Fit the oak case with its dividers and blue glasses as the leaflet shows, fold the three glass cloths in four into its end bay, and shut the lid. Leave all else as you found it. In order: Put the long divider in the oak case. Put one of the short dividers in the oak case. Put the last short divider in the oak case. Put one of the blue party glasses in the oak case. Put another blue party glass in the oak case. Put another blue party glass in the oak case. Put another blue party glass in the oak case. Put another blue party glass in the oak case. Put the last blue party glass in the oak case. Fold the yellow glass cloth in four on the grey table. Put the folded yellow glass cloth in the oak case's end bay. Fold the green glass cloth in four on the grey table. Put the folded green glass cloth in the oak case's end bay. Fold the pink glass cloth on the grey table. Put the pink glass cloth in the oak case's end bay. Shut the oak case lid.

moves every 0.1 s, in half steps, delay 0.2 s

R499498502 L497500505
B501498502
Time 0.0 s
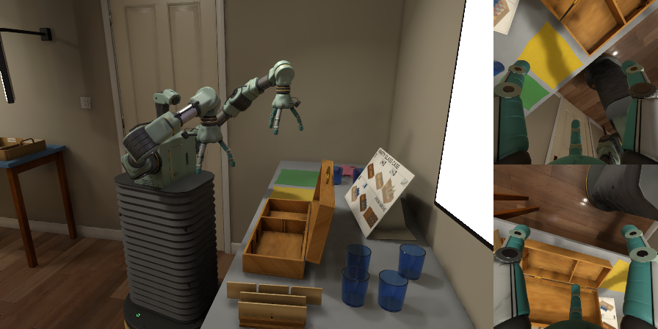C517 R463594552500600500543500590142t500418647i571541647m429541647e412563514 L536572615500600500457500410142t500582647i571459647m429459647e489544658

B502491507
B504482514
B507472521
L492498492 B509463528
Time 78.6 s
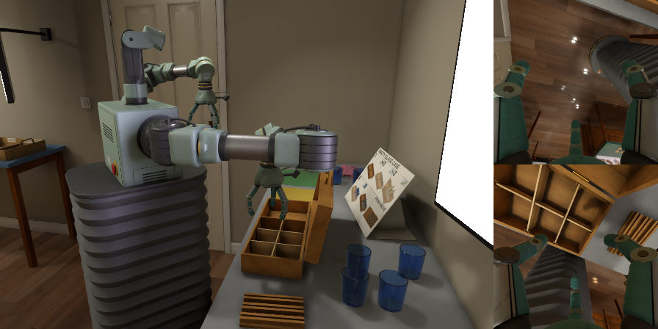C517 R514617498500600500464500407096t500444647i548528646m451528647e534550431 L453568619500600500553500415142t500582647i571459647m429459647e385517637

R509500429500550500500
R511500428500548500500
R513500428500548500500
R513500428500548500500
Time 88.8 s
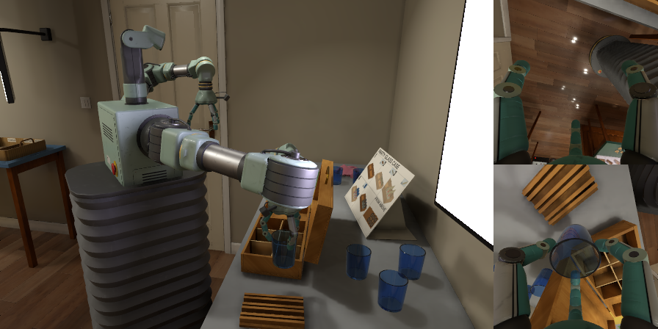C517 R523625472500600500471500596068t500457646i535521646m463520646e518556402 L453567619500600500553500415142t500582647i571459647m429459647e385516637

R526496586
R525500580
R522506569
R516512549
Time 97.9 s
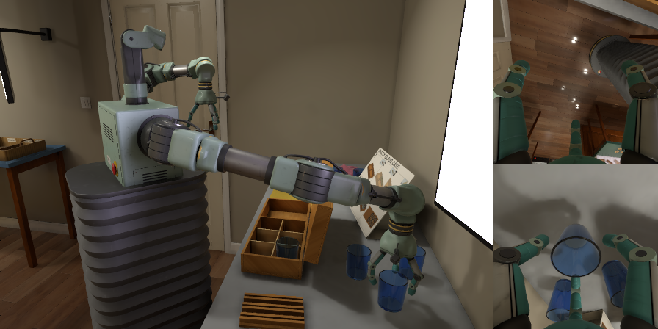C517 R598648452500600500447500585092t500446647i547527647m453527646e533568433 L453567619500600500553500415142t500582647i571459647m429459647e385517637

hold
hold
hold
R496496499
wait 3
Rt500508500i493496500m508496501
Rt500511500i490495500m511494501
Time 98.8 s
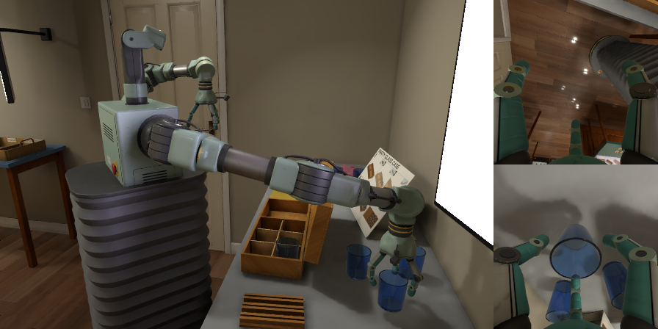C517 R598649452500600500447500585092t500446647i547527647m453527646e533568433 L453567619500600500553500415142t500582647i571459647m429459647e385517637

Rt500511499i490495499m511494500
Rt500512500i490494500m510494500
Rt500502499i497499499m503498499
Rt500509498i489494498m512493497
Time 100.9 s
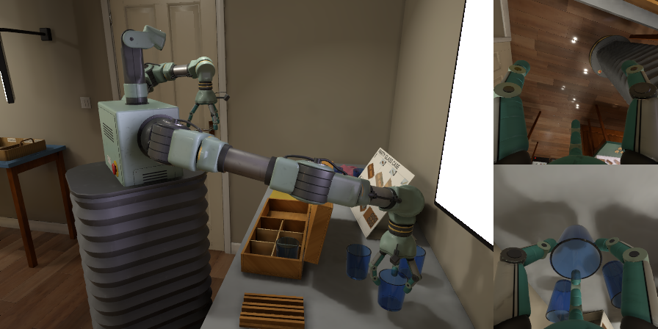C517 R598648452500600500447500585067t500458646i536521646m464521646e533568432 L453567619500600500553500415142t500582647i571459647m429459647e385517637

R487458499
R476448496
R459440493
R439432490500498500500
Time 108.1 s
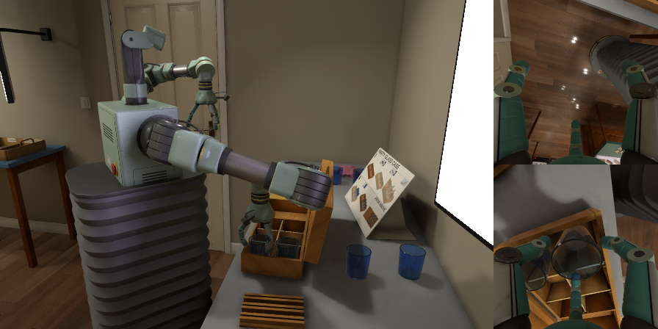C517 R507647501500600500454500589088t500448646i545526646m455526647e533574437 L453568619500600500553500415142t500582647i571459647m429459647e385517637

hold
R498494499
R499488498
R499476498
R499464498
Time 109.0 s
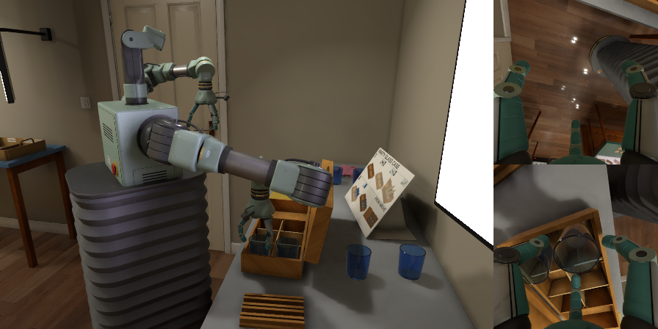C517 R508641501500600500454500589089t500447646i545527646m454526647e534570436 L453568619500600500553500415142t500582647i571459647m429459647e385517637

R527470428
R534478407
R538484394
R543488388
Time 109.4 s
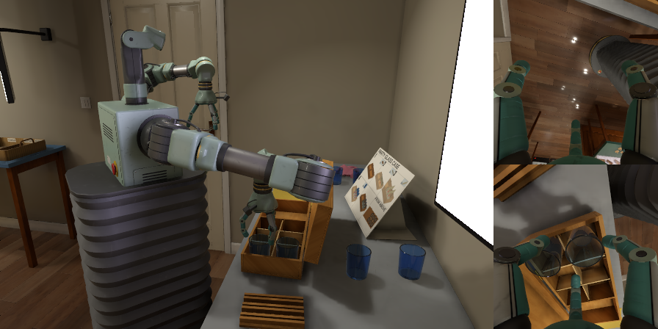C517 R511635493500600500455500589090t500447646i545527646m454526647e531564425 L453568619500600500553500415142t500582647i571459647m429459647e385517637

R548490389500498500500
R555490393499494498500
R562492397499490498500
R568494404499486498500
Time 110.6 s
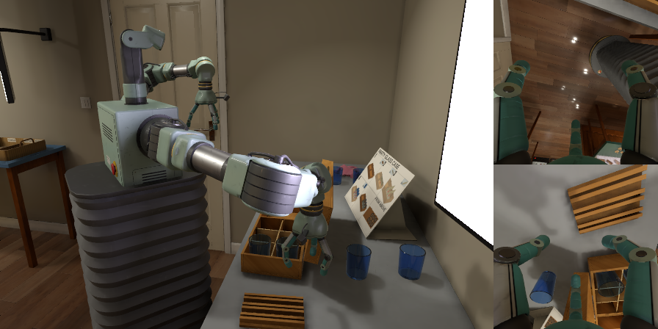C517 R541633451500600500439500579090t500447646i545527646m454526647e508555391 L453567619500600500553500415142t500582647i571459647m429459647e385517637

R616502498499464498500e556502557
R612502508499464498500
R602504523499464498500
R591504543499464498500
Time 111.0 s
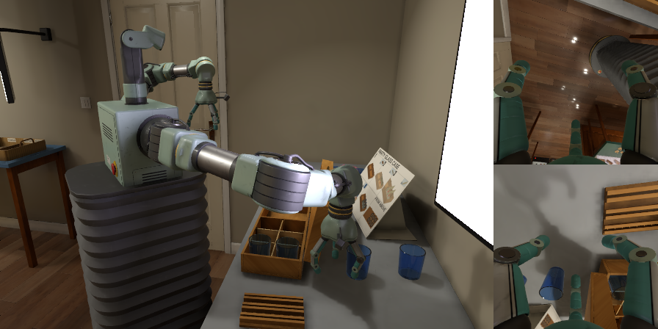C517 R559634448500600500425499566090t500447646i545527646m454526647e513556397 L453568619500600500553500415142t500582647i571459647m429459647e385517637

R575510566499464498500
R564512586499464498500
R552512597499466498500
R543512602499468498500
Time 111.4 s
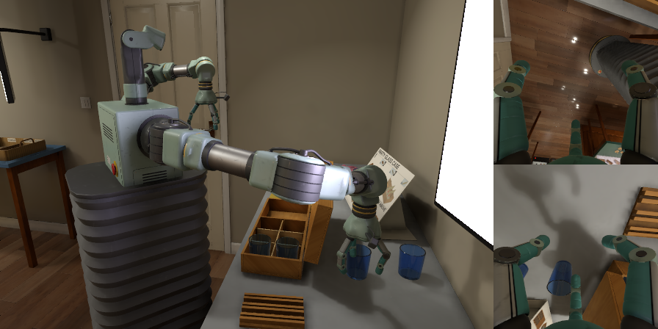C517 R574635453500600500414500550090t500447646i545527646m454526647e523556408 L453567619500600500553500415142t500582647i571459647m429459647e385517637

R533510601499472498500
R524508599500476500500
R514506594500482500500
R508506587500486500500
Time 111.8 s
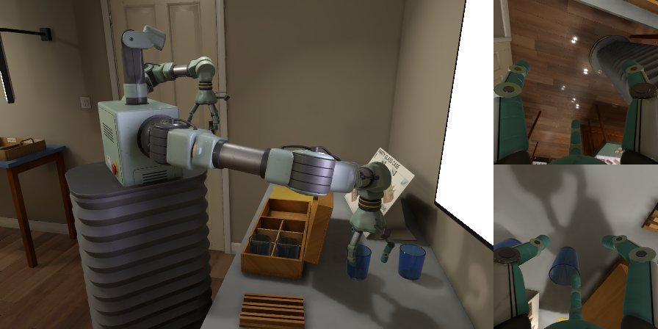C517 R583638468500600500406500534090t500447646i545527646m454526647e531559423 L453568619500600500553500415142t500582647i571459647m429459647e385517637

R502512574501490498500
R500518560501492498500
R499526540
R498534523500496500500
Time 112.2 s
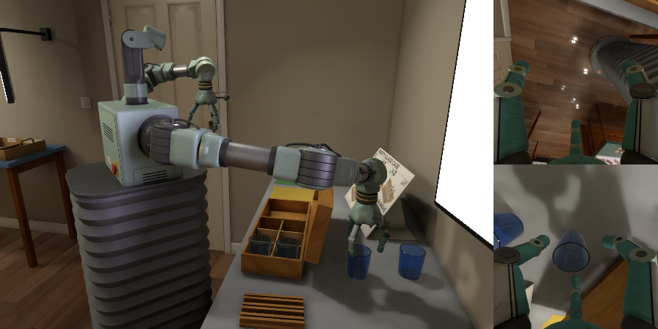C517 R585639482500600500403500525090t500447646i545527646m454526647e535561436 L453568619500600500553500415142t500582647i571459647m429459647e385517637

R499536511
R499536502
R498526501
R498518499
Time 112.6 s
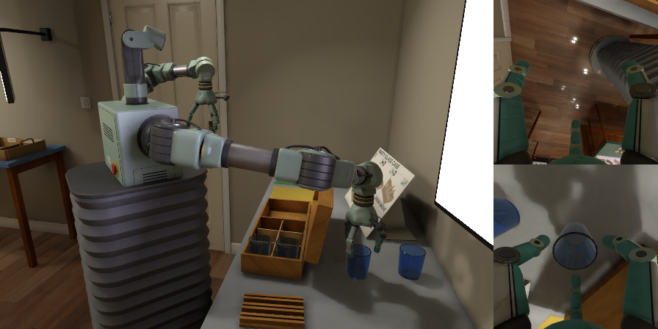C517 R585644488500600500403500523090t500447646i545527646m454526647e536564441 L453568619500600500553500415142t500582647i571459647m429459647e385517637

R498508499
hold
hold
hold
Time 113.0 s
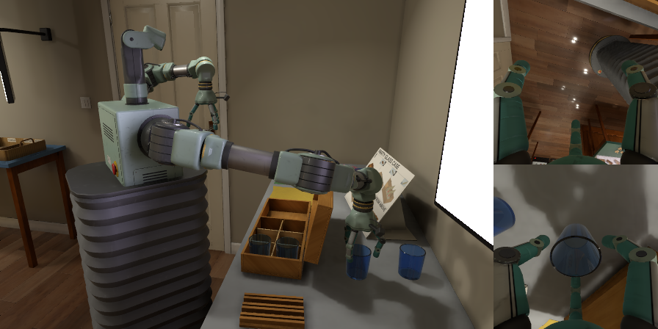C517 R585648488500600500403500523090t500447646i545527646m454526647e536566442 L453568619500600500553500415142t500582647i571459647m429459647e385517637

Rt500505500i496497500m504498500
R497498497t500513500i490493500m510494500
Ri490493500m510494500
Rt500512500i490494500m510494500
Rt500501500i498499500m502499500
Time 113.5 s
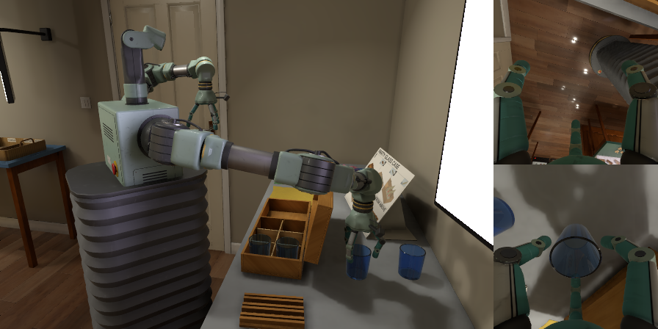C517 R585649488500600500403500523076t500455646i540523646m460523647e536566442 L453568619500600500553500415142t500582647i571459647m429459647e385517637

Rt500508498i489494498m510494498
Rt500516496i480488494m520489494
Rt500520495i475486492m524486492
R498496499t500519495i476486492m523487492
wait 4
R498494499
hold
hold
R498490499i477485492
R498486499
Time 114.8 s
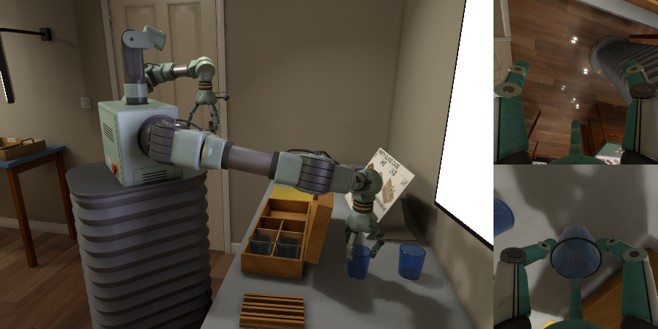C517 R585649487500600500403500523067t500459646i536521646m464520646e536566442 L453568619500600500553500415142t500582647i571459647m429459647e385517637

R498478499
R498470499
R499460490
R499452475501502498500
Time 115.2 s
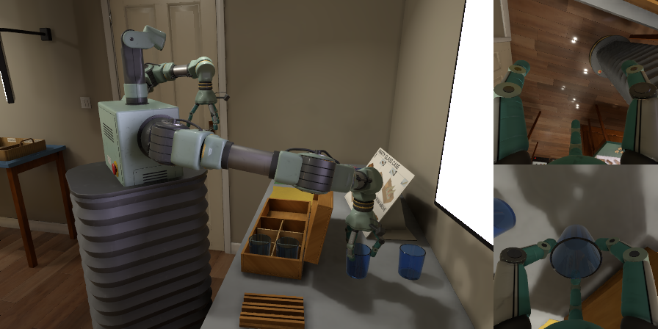C517 R585647487500600500403500523067t500459646i537521646m464520646e536566441 L453568619500600500553500415142t500582647i571459647m429459647e385517637

R499446452500506500500
R495442431500510500500
R492440413500514500500
R484440401500518500500
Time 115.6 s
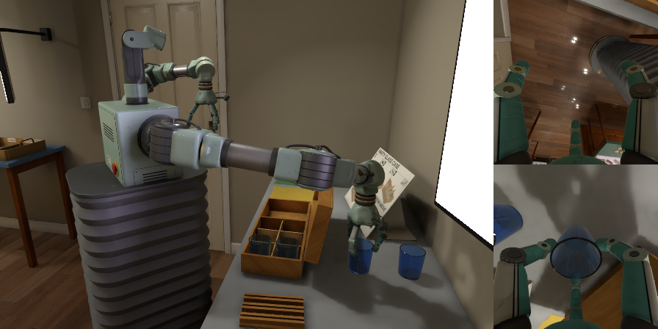C517 R586640483500600500403500524067t500459646i537521646m464520646e536562437 L453568619500600500553500415142t500582647i571459647m429459647e385517637

R473442396500520500500
R460442395500524500500
R448444398500526500500
R439446403500528500500
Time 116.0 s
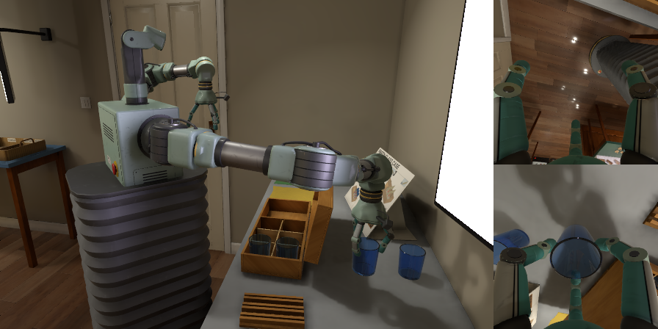C517 R583632468501600500406501533067t500459646i537521646m464520646e532557424 L453567619500600500553500415142t500582647i571459647m429459647e385517637

R430452414500528500500
R419456427500526500500
R406464448501526502500
R393472468501524502500
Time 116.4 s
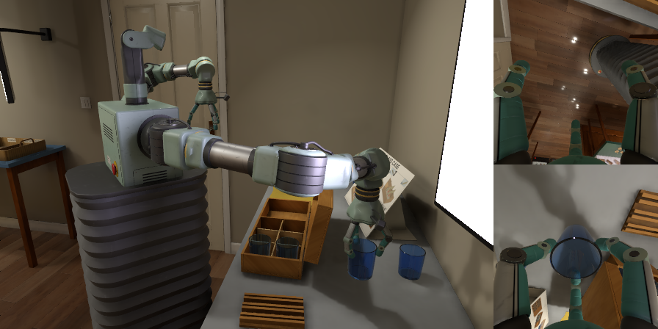C517 R574624453501600500412501547067t500459646i537521646m464520646e523553408 L453567619500600500553500415142t500582647i571459647m429459647e385517637

R384478485501524502500
R377484497500524500500
R376486508498524501500
R379488520500524500500
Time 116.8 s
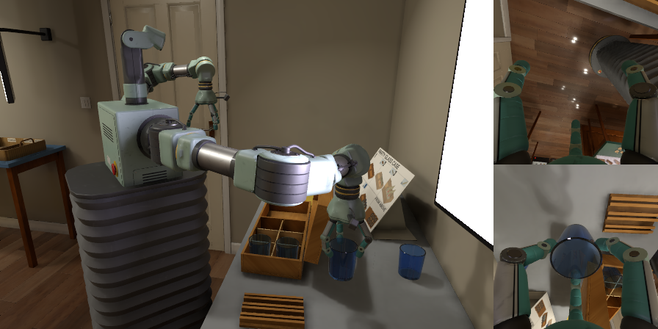C517 R556620448501600500420500560067t500459646i537521646m464520646e510552393 L453567619500600500553500415142t500582647i571459647m429459647e385517637

R388490536501522502500
R394492553501522502500i477484492m522488493
R404494571501522502500
R410494586501522502500
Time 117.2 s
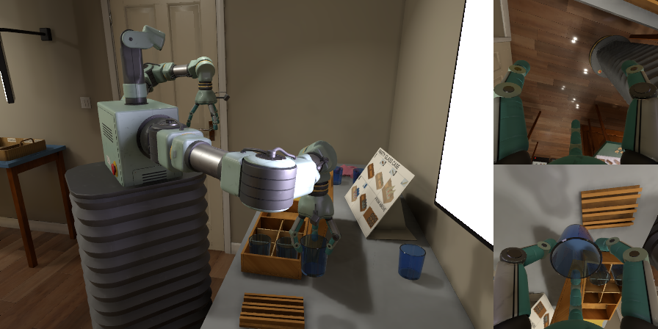C517 R538619452501600500428501569067t500459646i537521646m464521646e506552390 L453567619500600500553500415142t500582647i571459647m429459647e385517637

R421496595501522502500e565498563
R433496600501520502500e577494580
R451496605500518500500e582494597
R469494611500516500500e583500610
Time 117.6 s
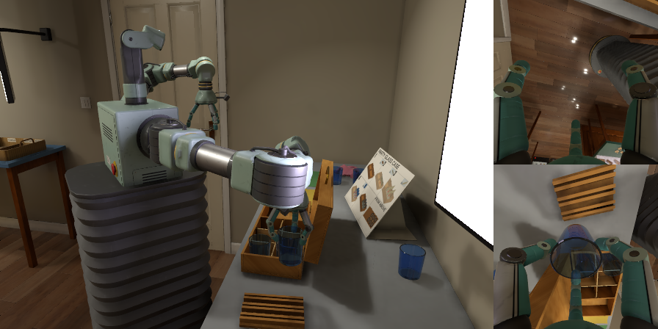C517 R525619467501600500437500577067t500459646i537520646m465521646e514552397 L453567619500600500553500415142t500582647i571459647m429459647e385516637

R489494615500514500500
R503494620500512500500
R512494617500510500500
R519494613502508499500
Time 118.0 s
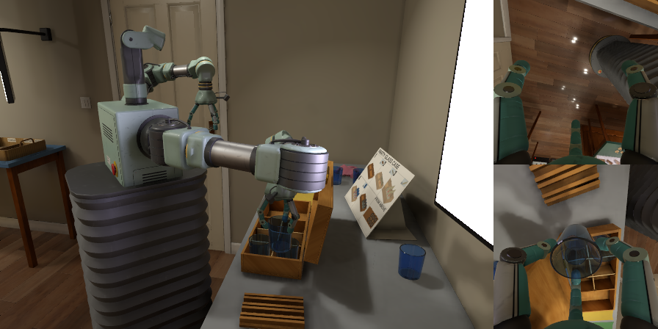C517 R522618482501600499443501582067t500459646i537520646m465521646e524552410 L453568619500600500553500415142t500582647i571459647m429459647e385517637

R527496603502506499500
R533496595
R537498587
R538498583
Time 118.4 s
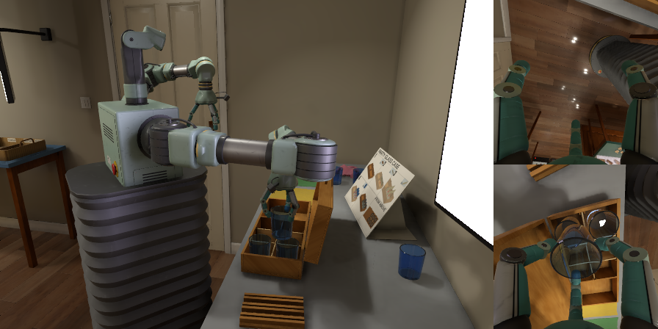C517 R526618500501600499446501584067t500459646i537520646m465521646e533553429 L453568619500600500553500415142t500582647i571459647m429459647e385517637

R536504575
R533508564
R524518547
R514526529
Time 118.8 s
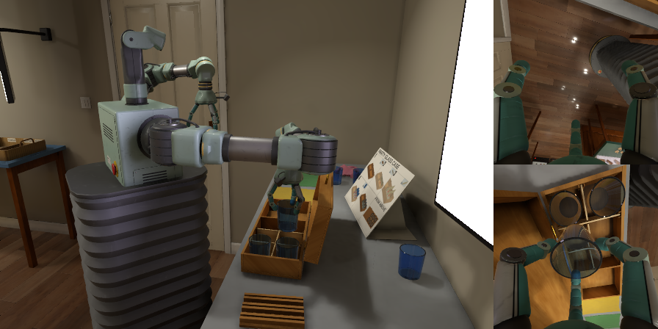C517 R533619514500600499447501585067t500459646i537520646m465521646e538554444 L453568619500600500553500415142t500582647i571459647m429459647e385517637

R506534515
R502538506
R500542500m521487493
R499542498
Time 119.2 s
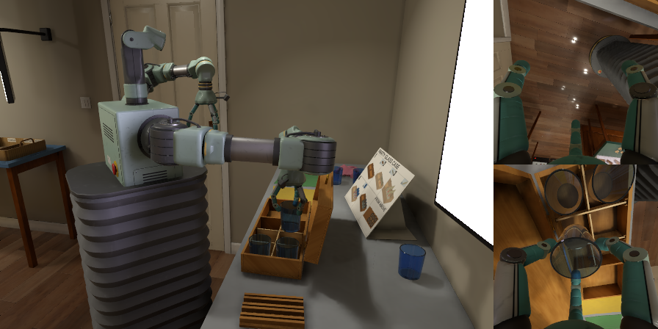C517 R535624518501600500447501585067t500459646i537520646m465521646e538557448 L453568619500600500553500415142t500582647i571459647m429459647e385517637

R499544498e498524509
R499544498e498522509
R498544499
R497544497
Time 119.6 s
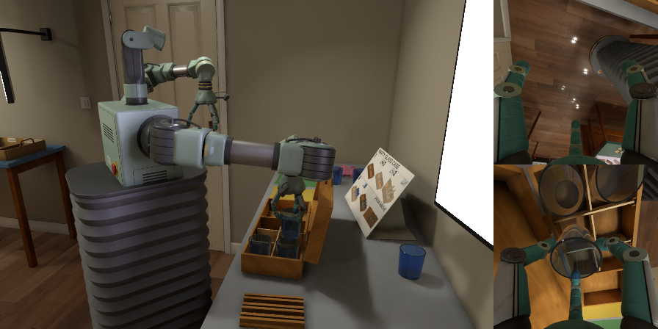C517 R535631518501600500447501584067t500459646i537520646m464520646e538560449 L453568619500600500553500415142t500582647i571459647m429459647e385517637

R497542497
R497540497
R499534498
R498528499
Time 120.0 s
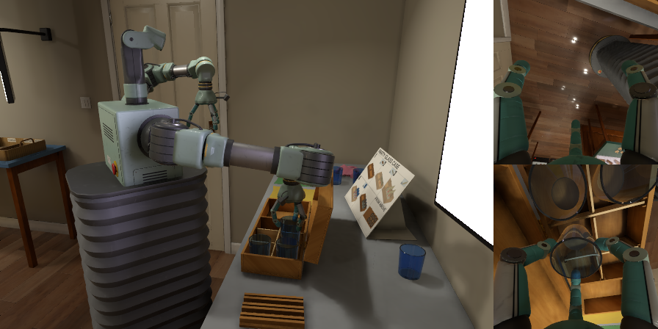C517 R535639518501600500446501584067t500459646i537520646m464520646e537565449 L453568619500600500553500415142t500582647i571459647m429459647e385517637

R498520499
R498514499
R499510498
R499508498
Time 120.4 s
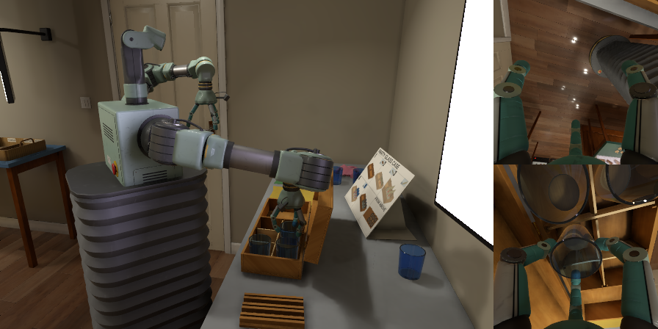C517 R535643518501600500446501584067t500459646i537520646m464520646e537567450 L453568619500600500553500415142t500582647i571459647m429459647e385517637

R499508498
R499506498
R498504499
R498502499
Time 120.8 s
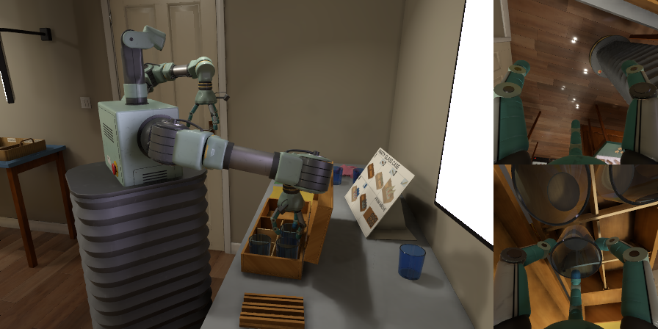C517 R535645518501600500447501584067t500459646i537520646m464520646e537569450 L453568619500600500553500415142t500582647i571459647m429459647e385517637

hold
hold
hold
hold
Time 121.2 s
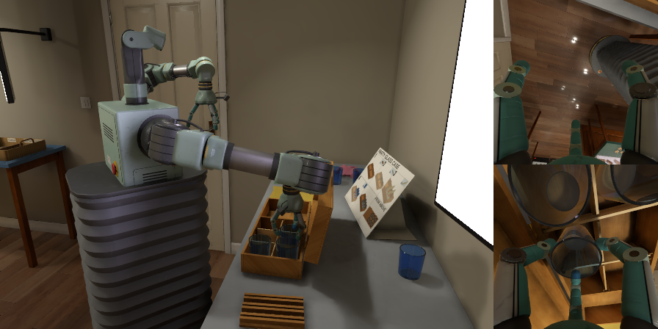C517 R535646518501600500447501584067t500459646i537520646m464520646e537569450 L453568619500600500553500415142t500582647i571459647m429459647e385517637

hold
hold
R499498496
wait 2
Rt500510498i488492497m511493498
Rt500499500i500500501m501500500
Rt500498500i501501500m499501500
Rt500498500i502501500m498501500
Rt500497500i503501500m497502500
Rt500492500i507504500m493504500
Rm492505500
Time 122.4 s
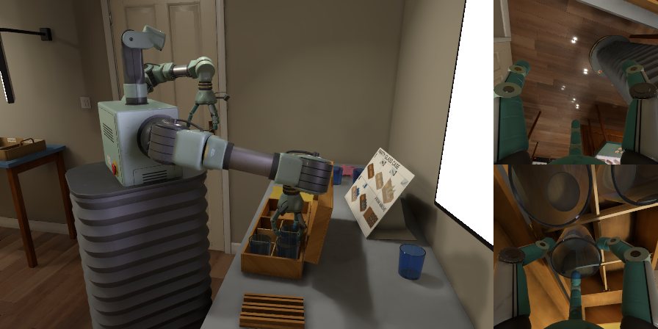C517 R535646518501600500447501585073t500456646i539522647m462522646e537569450 L453568619500600500553500415142t500582647i571459647m429459647e385517637

Rm495503500
hold
hold
hold
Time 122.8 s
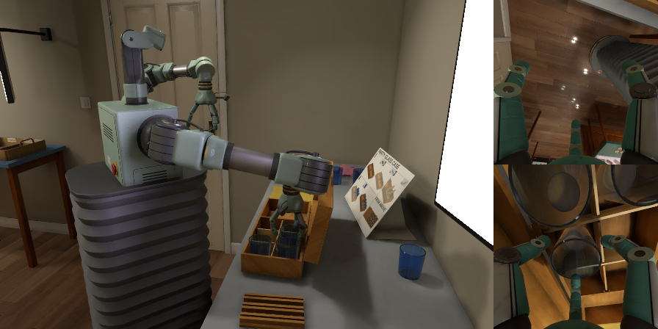C517 R535646518501600500447501585088t500448646i545525647m455526647e537569450 L453568619500600500553500415142t500582647i571459647m429459647e385517637

R499492498t500497500i502502500m498502500
R499486498
R499474498t500497500i502502500
R498462499501500502500
R496452495m499500500
R492448488
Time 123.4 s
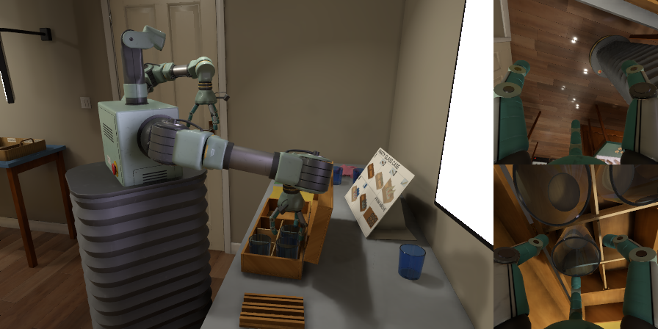C517 R535644518501600500447500584093t500445646i547527647m453528647e537568449 L453568619500600500553500415142t500582647i571459647m429459647e385517637

R483452469
R473458447
R460470424
R452478405
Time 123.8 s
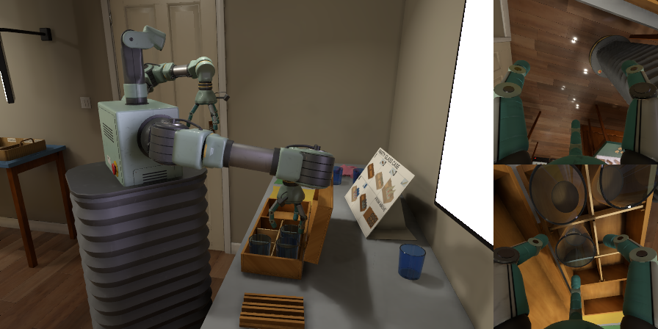C517 R533636515500600500447500584094t500445646i547527647m453527647e537564445 L453568619500600500553500415142t500582647i571459647m429459647e385517637

R451484393
R455486386
R462490382
R470492380e453480384
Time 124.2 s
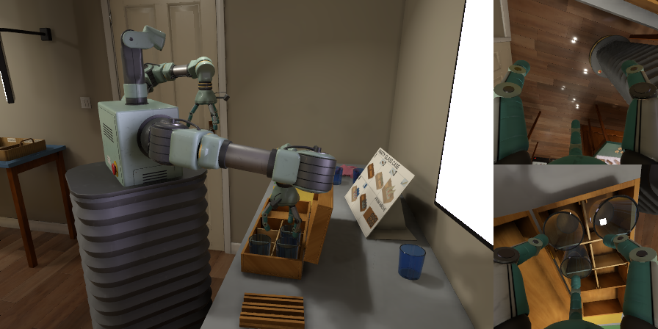C517 R527633502500600500446500584094t500445646i547527647m453527647e535562435 L453568619500600500553500415142t500582647i571459647m429459647e385517637

R478494379
R487494379
R502494383
R520494386500496500500
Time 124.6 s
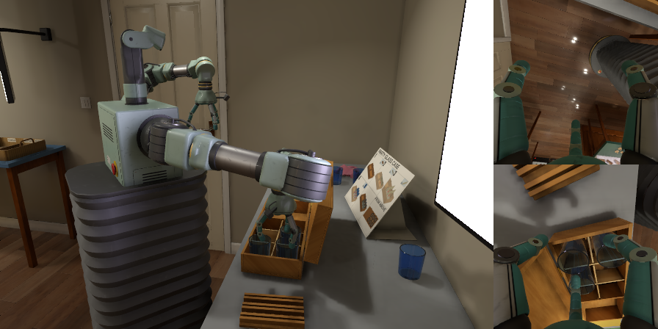C517 R522632481500600500447500585094t500445646i547527647m453527647e525559412 L453567619500600500553500415142t500582647i571459647m429459647e385517637

R543496394500494500500
R559498400500492500500
R573498407500490500500
R579498413500490500500
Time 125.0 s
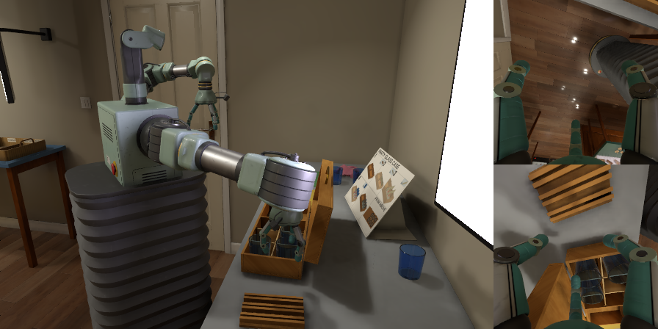C517 R527632464500600501444500583094t500445646i547527647m453527647e513556396 L453567619500600500553500415142t500582647i571459647m429459647e385517637

R588496427498490501500
R596498444498490501500
R605498466499488498500
R612498485499488498500
